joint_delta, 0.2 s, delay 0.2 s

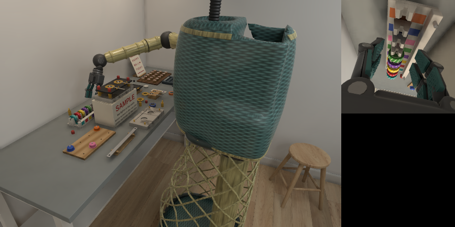R joints 84 39 82 93 -78 -57 -40, 798 -49 951, 1 45 -89, -100 2 -1, 62. Torso joints 753. Base. Camera -202 945 1575, 36 -79 -49, -91 -42 2

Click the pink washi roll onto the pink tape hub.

R546513450529420464680500 T502
